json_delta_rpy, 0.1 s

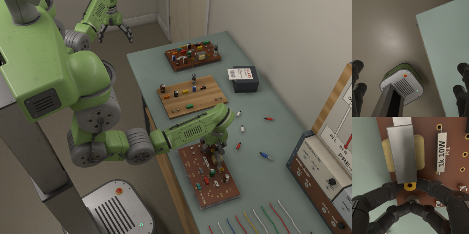R 478 -258 45, 6 15 -99, -93 38 0, 11, tips 19 -14 146, 18 13 146, -18 5 143, -18 -6 143. L 441 447 190, 0 0 -100, 80 -60 0, 126, tips 18 74 147, 18 -74 147, -18 -74 147, -18 74 147. Base. Camera -60 -759 1124, 37 52 -77, 81 -59 -1

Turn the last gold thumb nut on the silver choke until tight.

{"right": {"position": {"x": 1.6, "y": -2.2, "z": 0.0}, "rotation": {"roll": -0.3, "pitch": -0.3, "yaw": -10.1}, "grip": 0.00, "thumb": {"thumb_x": 0.2, "thumb_y": -9.0, "thumb_z": 3.0}, "index": {"index_x": 0.0, "index_y": 12.0, "index_z": 5.0}, "middle": {"middle_x": 0.0, "middle_y": 8.0, "middle_z": 3.0}, "ring": {"ring_x": 0.0, "ring_y": -7.0, "ring_z": 3.0}}}
